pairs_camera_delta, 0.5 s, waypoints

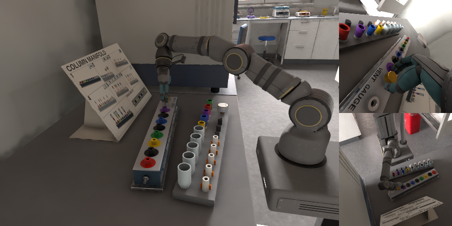R -15 -64 891, 4 89 44, -15 44 -88, 35, tips 13 15 104, 20 63 105, 6 63 105. Base. Camera 431, -4 -90 -44

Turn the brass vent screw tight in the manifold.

position x=+0 y=+1 z=+0 rotation rx=+0.0 ry=+0.1 rz=+0.0 grip=-13 thumb thumb_x=+0 thumb_y=+3 thumb_z=+0 index index_x=+0 index_y=-9 index_z=+0 middle middle_x=+0 middle_y=-10 middle_z=+0 | base forward=+0 left=+0 turn_left=+0.0
